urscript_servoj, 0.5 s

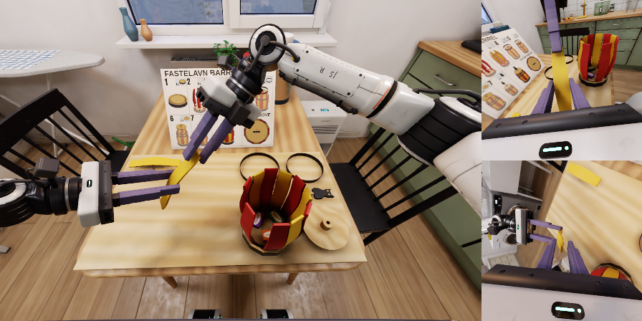R joints 83 15 -74 78 -66 78 35, 432 102 233, -30 59 -75, 34 -67 -67, 30. L joints 52 89 -79 128 -26 20 -90, 399 167 174, 42 -83 -38, -89 -45 0, 38. Torso joints 321. Base. Head 0 49. Camera 148 0 537, 66 0 -75, 0 -100 0
servoj([1.4516, 0.2537, -1.2939, 1.3669, -1.1442, 1.3576, 0.6098]) # right
rq_move(195) # right
servoj([0.9110, 1.5573, -1.3810, 2.2289, -0.4518, 0.3520, -1.5663]) # left
rq_move(180) # left
set_torso([0.321])
set_base([0.000, 0.000, 0.0000])
set_head([-0.0019, 0.8502])

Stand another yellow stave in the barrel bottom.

servoj([1.4511, 0.2608, -1.2945, 1.3773, -1.1468, 1.3511, 0.6202]) # right
rq_move(255) # right
servoj([0.9109, 1.5573, -1.3811, 2.2285, -0.4505, 0.3523, -1.5677]) # left
rq_move(199) # left
set_base([0.000, 0.000, 0.0001])
set_head([-0.0045, 0.8496])
